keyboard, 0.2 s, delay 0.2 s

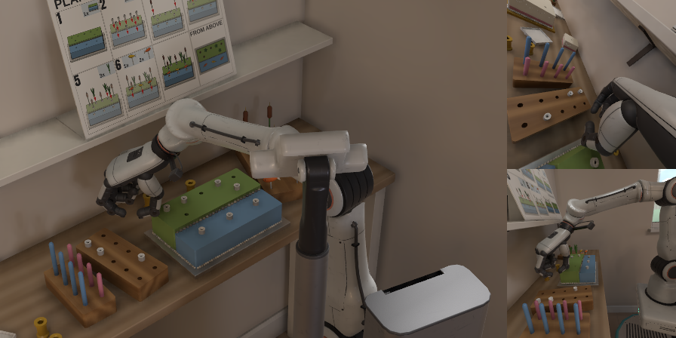R -277 1201 1500, -3 100 5, -100 -3 6, 9, tips 24 45 155, 25 89 156, 9 62 105, -14 57 94, -30 55 84. Base. Camera 1292, 0 58 81, 100 0 0

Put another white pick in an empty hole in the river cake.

> a32 f11 s11 i1 q2
